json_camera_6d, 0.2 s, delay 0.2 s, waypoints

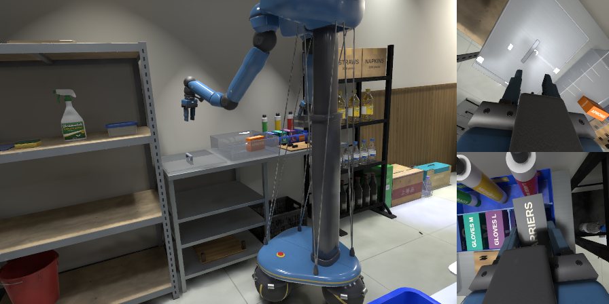R 580 -288 2146, -17 76 62, 89 -16 43, 56. L -246 -210 1726, -6 94 32, 62 -22 75, 42. Base. Camera 1234, -7 -97 -22
{"right": {"position": [0.580, -0.288, 2.146], "rotation": [-0.429, -0.627, 0.650, 0.887, -0.157, 0.434], "gripper": 0.056}, "left": {"position": [-0.246, -0.210, 1.726], "rotation": [-0.784, -0.244, 0.571, 0.618, -0.220, 0.755], "gripper": 0.042}, "base": [0.000, 0.000, 0.000]}

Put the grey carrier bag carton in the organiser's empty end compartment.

{"right": {"position": [0.604, -0.264, 2.167], "rotation": [-0.387, -0.634, 0.669, 0.912, -0.156, 0.380], "gripper": 0.052}, "left": {"position": [-0.246, -0.210, 1.725], "rotation": [-0.784, -0.245, 0.570, 0.618, -0.221, 0.755], "gripper": 0.042}, "base": [0.000, 0.000, 0.000]}
